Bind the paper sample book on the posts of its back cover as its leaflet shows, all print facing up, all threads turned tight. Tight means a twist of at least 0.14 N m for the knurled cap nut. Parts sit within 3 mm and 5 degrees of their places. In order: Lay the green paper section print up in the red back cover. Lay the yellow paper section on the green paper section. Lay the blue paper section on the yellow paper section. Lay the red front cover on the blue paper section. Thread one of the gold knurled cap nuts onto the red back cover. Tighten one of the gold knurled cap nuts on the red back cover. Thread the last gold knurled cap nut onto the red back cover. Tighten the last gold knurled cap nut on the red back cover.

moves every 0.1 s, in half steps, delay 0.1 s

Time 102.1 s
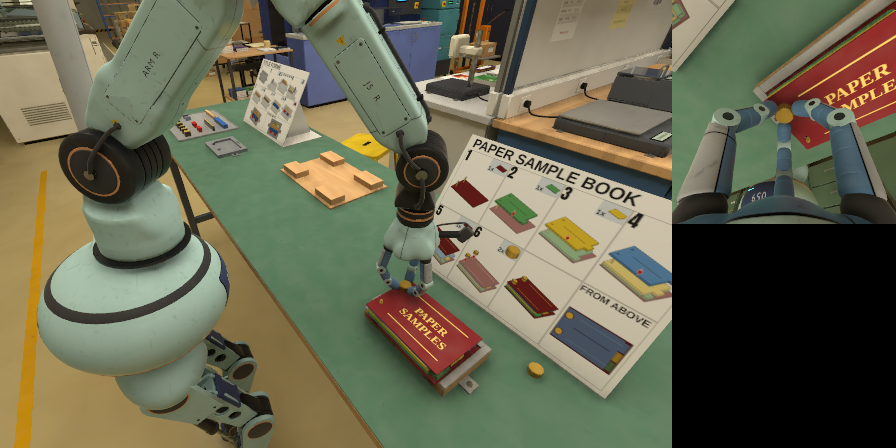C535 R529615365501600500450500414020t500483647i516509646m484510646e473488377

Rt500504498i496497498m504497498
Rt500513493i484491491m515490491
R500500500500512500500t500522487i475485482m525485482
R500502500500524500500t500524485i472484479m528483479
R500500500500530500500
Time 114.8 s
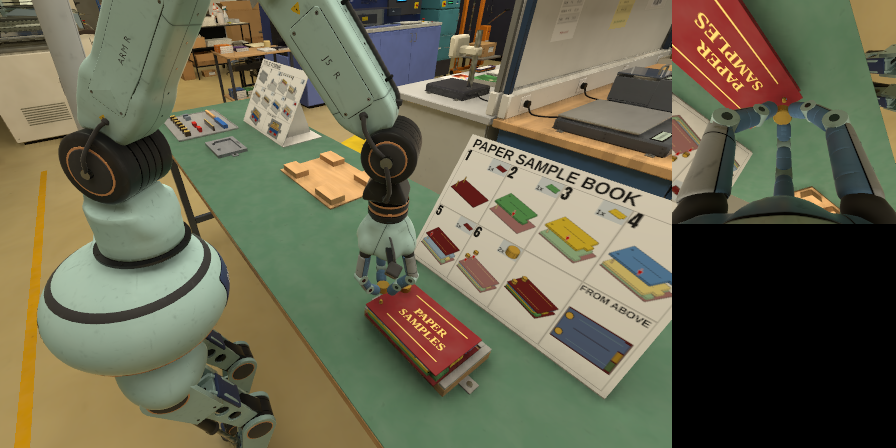C535 R516607356500600499414501550016t500483646i512507646m485508646e462479374

R498516499
R498530499
R498532499
R498522499m512492493
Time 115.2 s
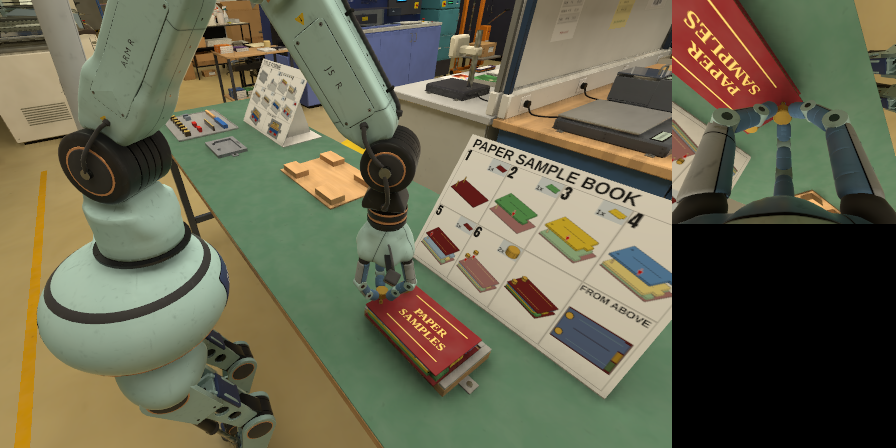C535 R516611356500600499414501551016t500483646i512507646m485508646e464481373

R498512499
R500504500
hold
hold
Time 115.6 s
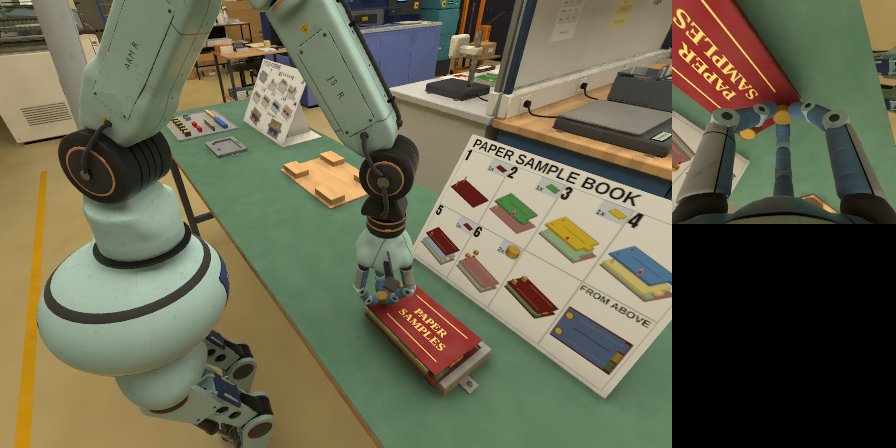C535 R516614356500600499414501551016t500483646i512507646m485507646e466482373

R500504500
R500506500
R500506500i489492494m513494494
R500506500
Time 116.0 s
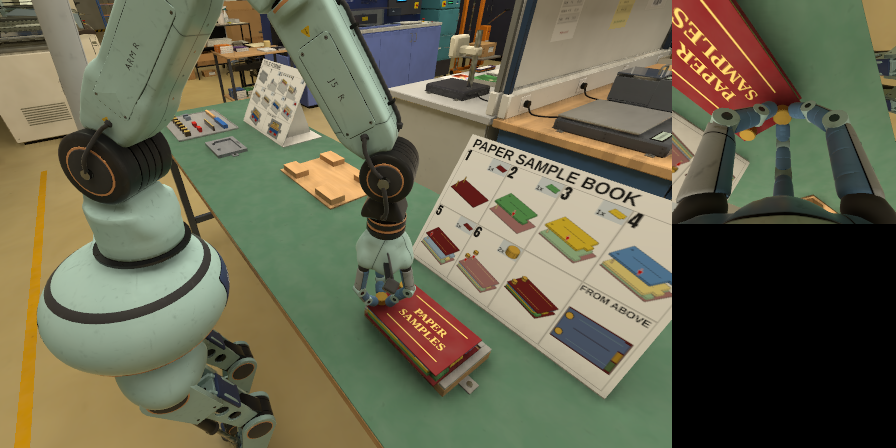C535 R516614356500600499414501550016t500483646i512507646m485507646e466483373

hold
hold
R500502500500534500500
R500502500500570500500
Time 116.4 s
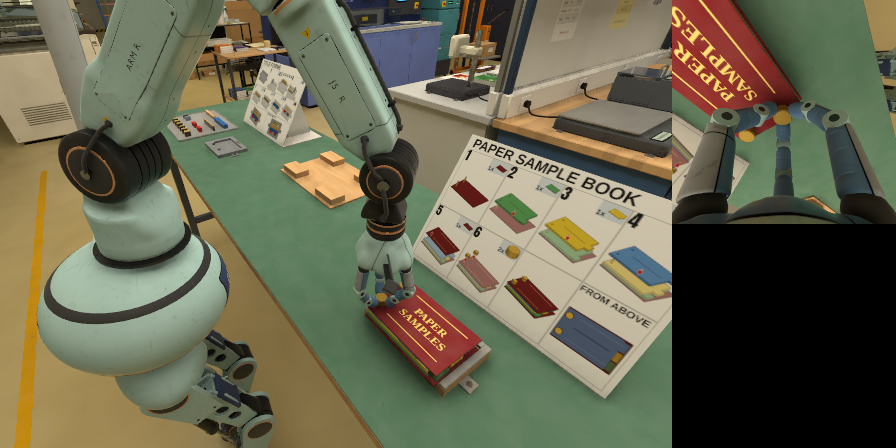C535 R516615356500600499415501553016t500483646i512507646m485508646e467483373

R500502500500596500500
R501502498500610500500
R501502498502616501500
R501502498502620501500i488495493m511490493
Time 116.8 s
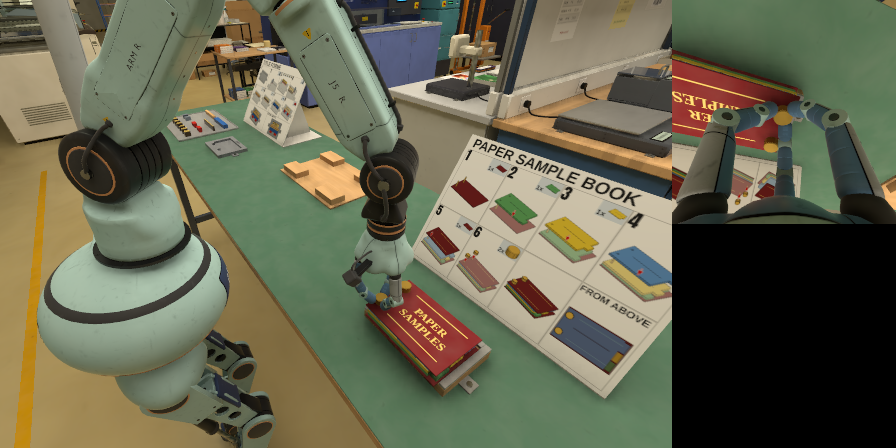C535 R516615356500600499473501596016t500483646i513506646m486510646e467483373

R501502498499618502500
R501500498499620502500
R501500498500620500500
R499502497500618500500
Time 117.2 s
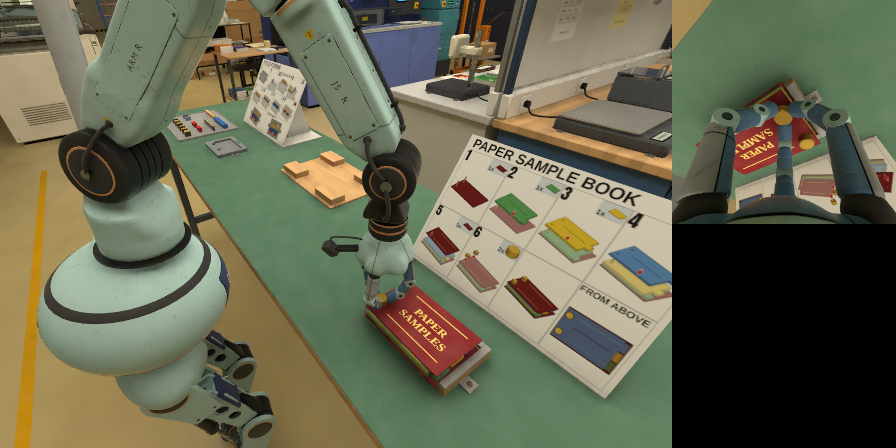C535 R516615356499600500558501581016t500483646i513506646m486509646e467483372

R498502499500618500500
R500500500502622501500t500509496i487495494
R498500499502620501500
R498500499499620502500
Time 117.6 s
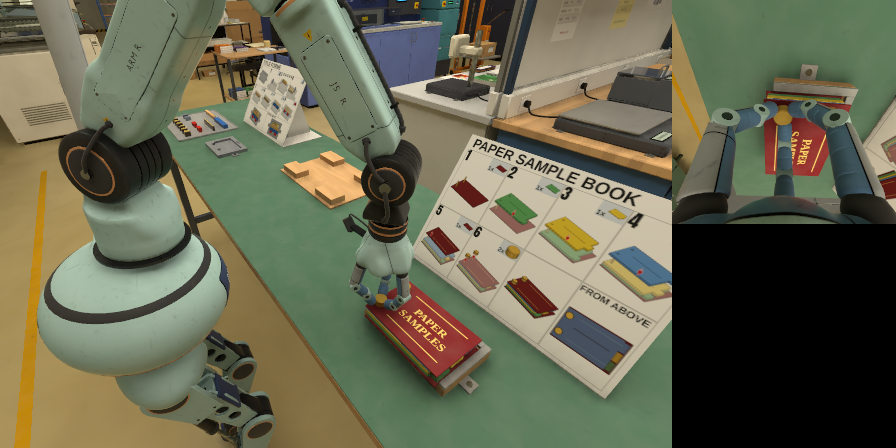C535 R516615356500600501600500506016t500483646i513507646m486509646e467483372

R498500499499620502500m510489494
R499502502500618500500
R499500502500620500500
R497500501500620500500
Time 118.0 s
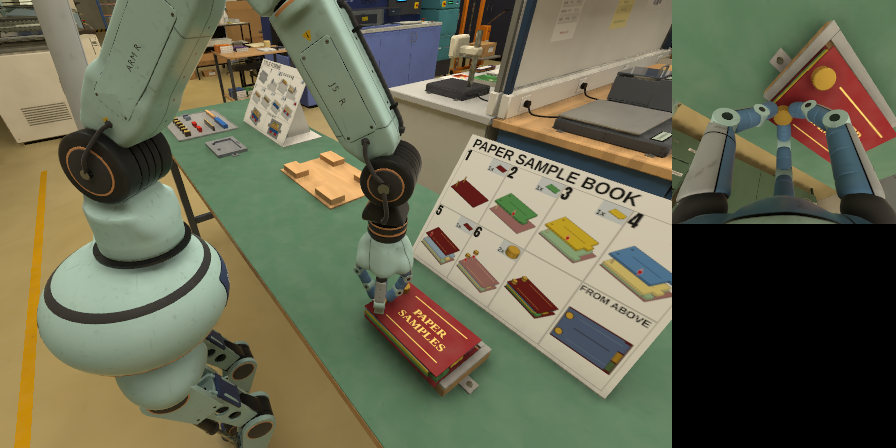C535 R516615356500600501567500426016t500483646i512507646m485508646e467483372

R499500502500622500500m512491493
R499500502502618501500
R499500502502620501500
R499500502500620500500
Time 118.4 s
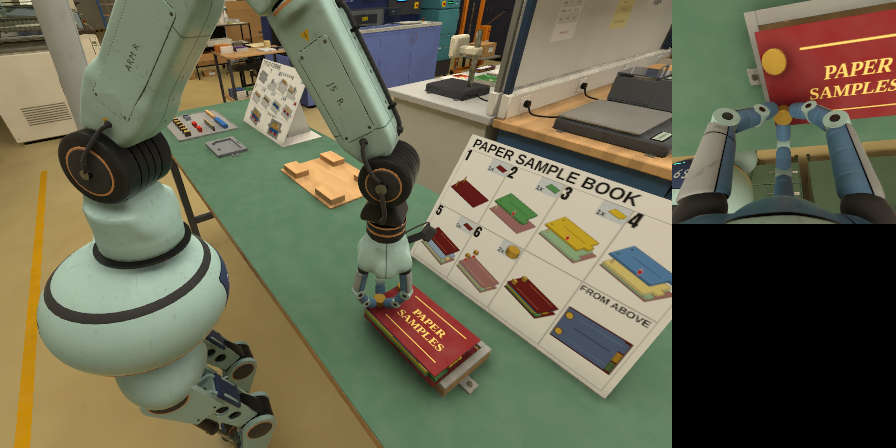C535 R516615356501600501484501401016t500483646i512508646m485508646e467483372

R501500503500618500500
R501500503500620500500
R501500503499622502500
R501500503499616502500t500507497i491494495m510493495
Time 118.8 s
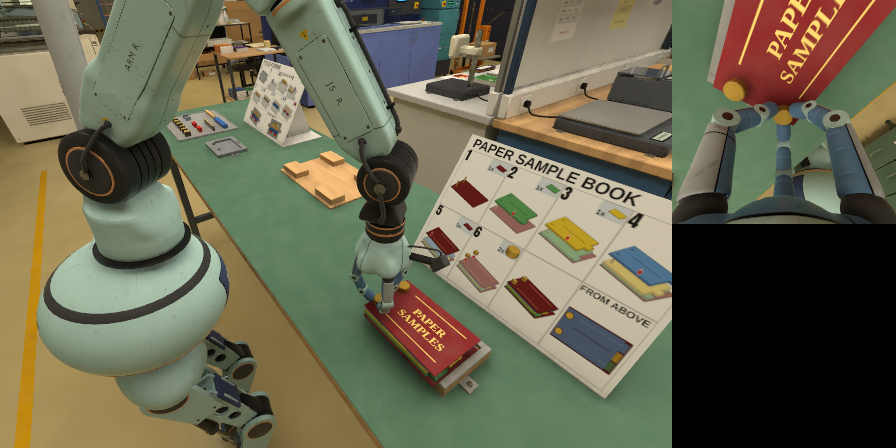C535 R516615356501600500413501450016t500484646i512508646m485508646e466483372

R501500503500592500500t500502499i497498499m503498499
R501500503500560500500t500499500i501501500m499501500
R502500501500532500500t500497500i502502500m497501500
Rt500496500i503503500m495502500
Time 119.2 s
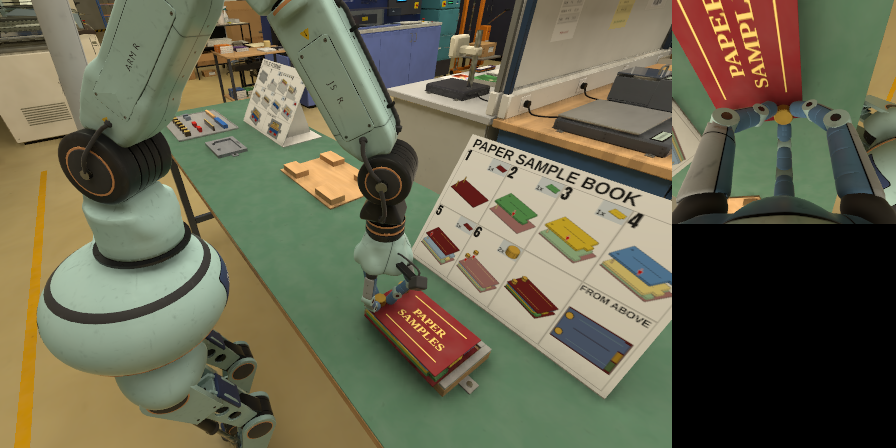C535 R516615356501600499400501508020t500482646i515508647m484510646e466483372

R502500501500502500500m496501500
Rt500499500
Rt500499500i503502500
R500500500500494500500t500499500
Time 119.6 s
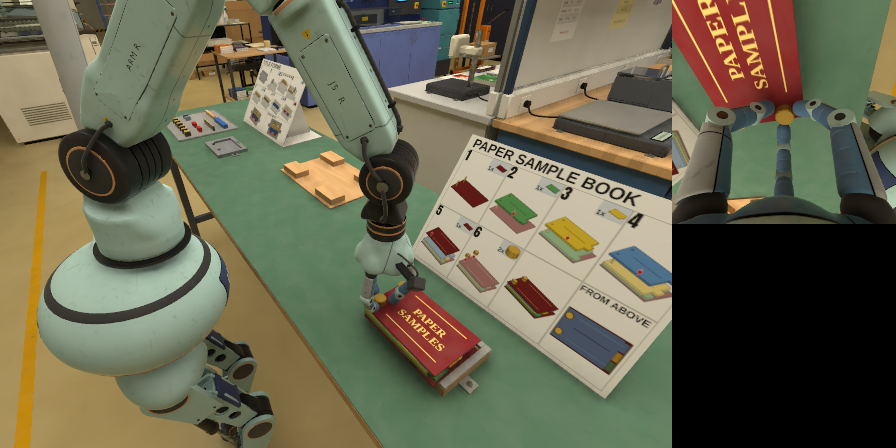C535 R516615356501600499401501510027t500479646i517511647m480511646e467483372

R500500500500466500500t500498501i503501500m500501500
R500498500500434500500
R500498500500408500500
R500498500501390498500
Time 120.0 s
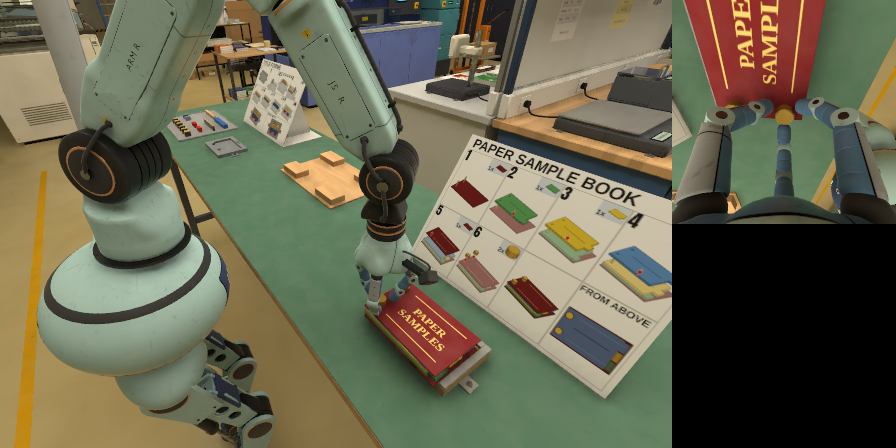C535 R516615356501600499401501484030t500477647i520512647m480512646e467483372

R500500500501384498500
R498500499500384500500
R498500499500380500500
R500500500501378498500
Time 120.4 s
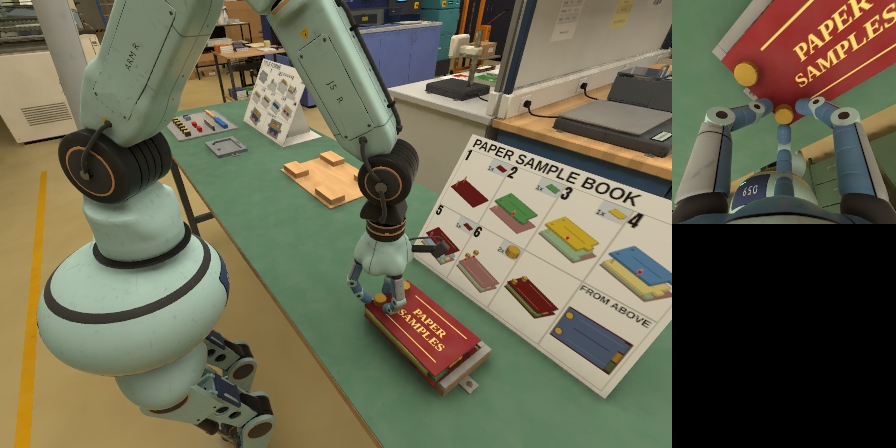C535 R516615356501600500456500410031t500477647i520512647m480512646e466483372

R500500500501380498500
R500500500500378500500
R500500500500378500500
R502500501500382500500
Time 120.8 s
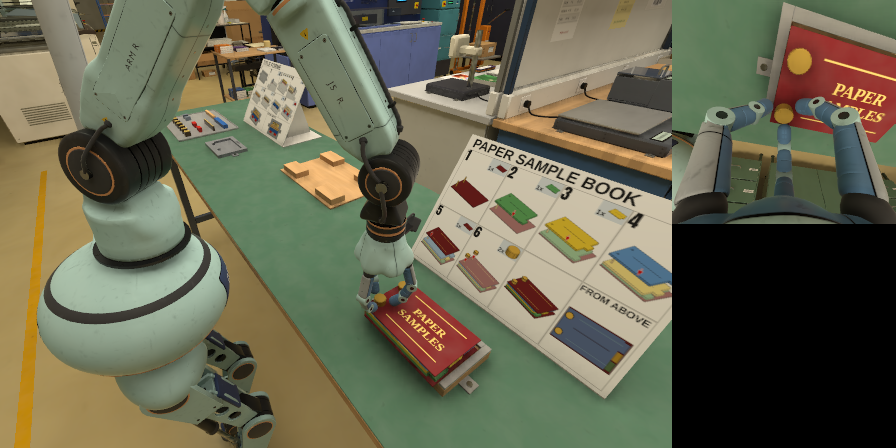C535 R516615356500600501533501405031t500477647i520512647m480512646e466483372

R502500501500380500500
R500500500500380500500
R500500500501380498500
R500500500501380498500
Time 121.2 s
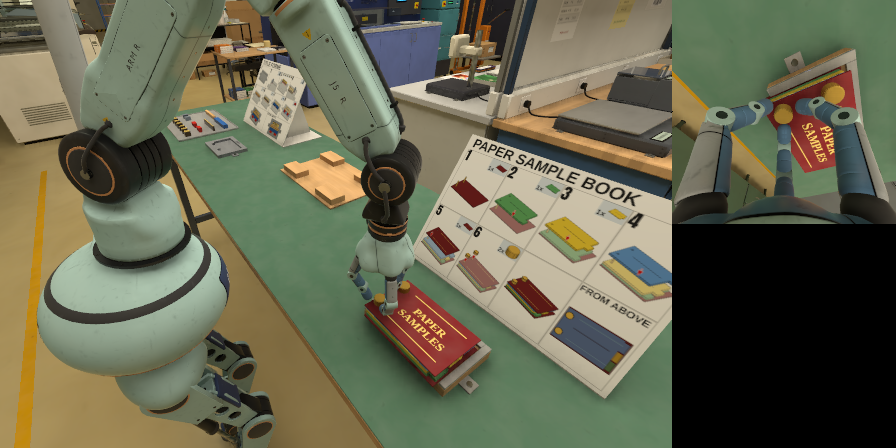C535 R516615356499600501597501477031t500477647i520512647m480512646e467483372

R500500500500382500500
R500500500500380500500
R500500500500382500500
R500500500500382500500
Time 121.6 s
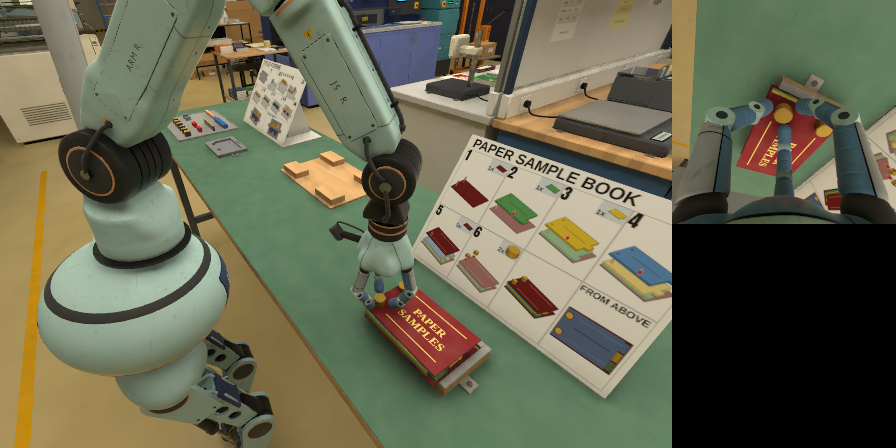C535 R516615356499600500579501561031t500477647i520512647m480512646e467483372

R500502500500378500500
R500502500500382500500
R500500500501380498500
R500500500501382498500
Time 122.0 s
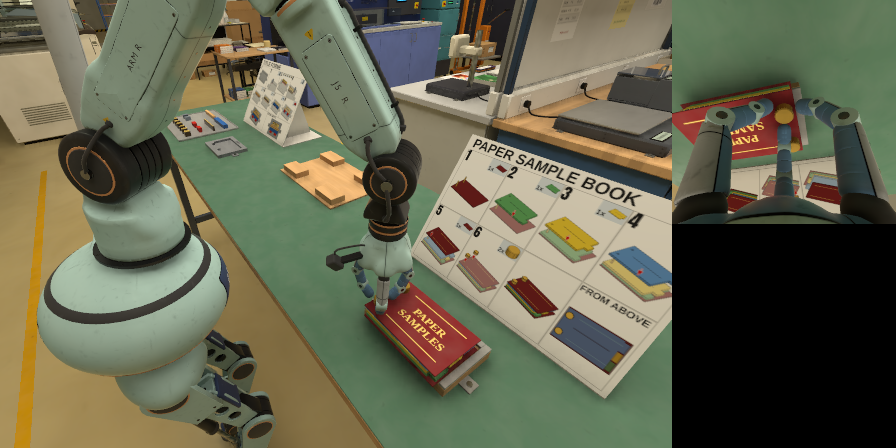C535 R516615356499600499502501600031t500477647i520512647m480512646e467483372

R498502499499380497500
R500502500498386499500t500505500i495497500m504497500
R500500500500412500500
R500500500500438500500t500506500i495497500
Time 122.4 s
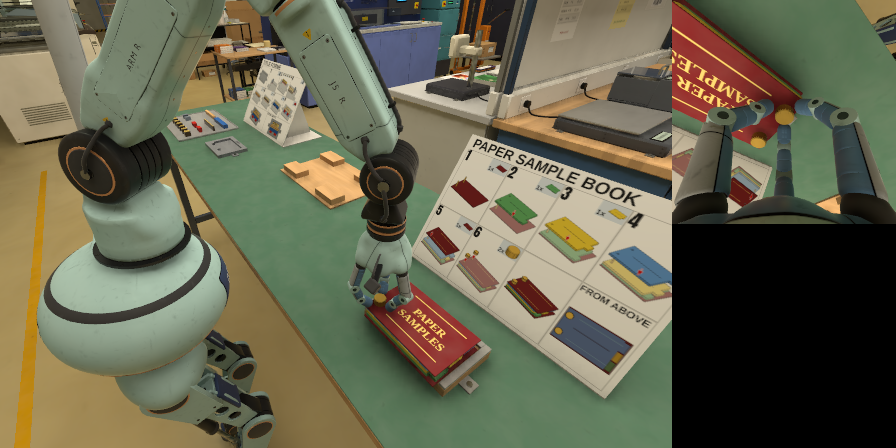C535 R516615356500600499426501567026t500479647i518511647m482511647e467483373

R500500500500466500500t500506500i495497500m504497500
Rt500505500i495497500m504498500
Rt500500499i499499499m502499500
R500500500t500505497i494496496m505497497
